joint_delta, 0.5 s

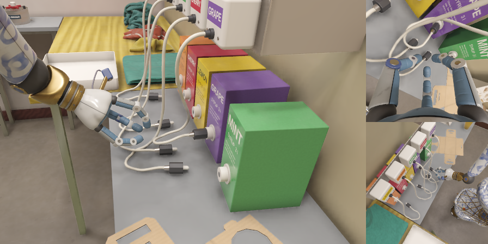R joints 11 45 51 132 42 -60 22, 545 213 105, 81 11 -57, 36 -87 34, 24, tips 0 -21 146, 17 10 146, -17 10 146. Torso joints 516. Camera 603 -339 474, 6 85 -53, 100 -5 4

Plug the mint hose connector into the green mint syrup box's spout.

R413538473504549419489501t500500500i500500500m499500500
